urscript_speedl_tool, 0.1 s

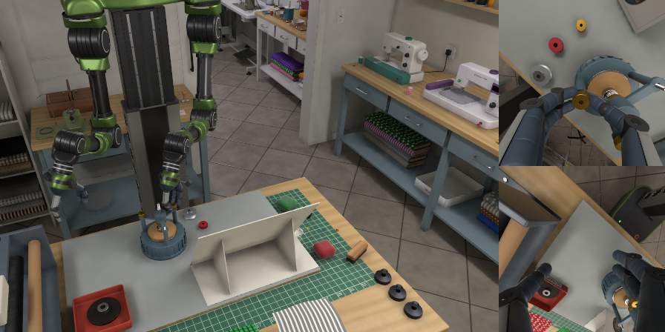R -609 900 1100, 0 100 1, 38 -1 93, 90, tips 0 -54 146, 12 53 146, -12 53 147. L -285 969 1210, 0 100 0, -35 0 -94, 17, tips 0 18 144, 12 -15 146, -12 -16 146. Base. Camera 1971, 0 55 83, 100 0 0

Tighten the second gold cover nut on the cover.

speedl(in_tool([0.000, 0.000, 0.000, 0.00, 0.00, 0.00]), a=5) # right
rq_move(73) # right
set_thumb([0.000, 0.000, 0.000]) # right
set_index([0.000, 0.000, 0.000]) # right
set_middle([0.000, 0.000, 0.000]) # right
speedl(in_tool([0.000, 0.000, 0.000, 0.00, 0.00, 0.00]), a=5) # left
rq_move(253) # left
set_thumb([0.000, 0.010, 0.001]) # left
set_index([0.000, 0.000, 0.000]) # left
set_middle([0.000, 0.000, 0.000]) # left
set_base([0.000, 0.000, 0.00])
